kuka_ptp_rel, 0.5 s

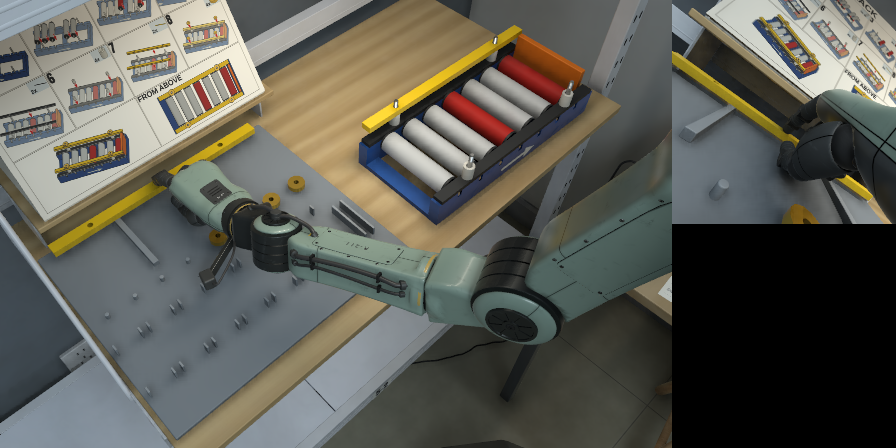R joints -57 16 64 -68 -22 73, 513 555 8, 46 34 -82, 66 48 58, 0, tips 24 74 134, 27 119 150, 8 52 90, -14 49 80. Torso joints 790. Base. Camera -195 378 855, 60 -7 -80, -12 -99 -1

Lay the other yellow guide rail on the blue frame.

PTP_REL {A1 -0.69, A2 -3.55, A3 12.17, A4 28.64, A5 -10.84, A6 -28.27}
SET_index({index_x 0.8, index_y -2.3, index_z 0.9})
